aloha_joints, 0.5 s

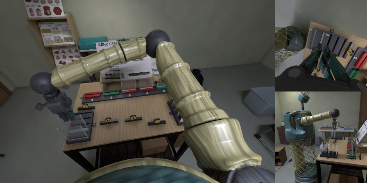R joints 102 9 80 107 100 79 14, 569 203 154, 0 0 -100, 99 -15 0, 7. Torso joints 685. Base. Head -19 44. Camera 128 -26 672, 68 -23 -69, -32 -95 0
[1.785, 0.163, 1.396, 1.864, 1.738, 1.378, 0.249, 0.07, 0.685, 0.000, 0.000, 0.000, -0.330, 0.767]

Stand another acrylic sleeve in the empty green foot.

[1.808, 0.269, 1.421, 1.812, 1.774, 1.437, 0.095, 0.00, 0.687, 0.000, 0.000, 0.000, -0.330, 0.767]
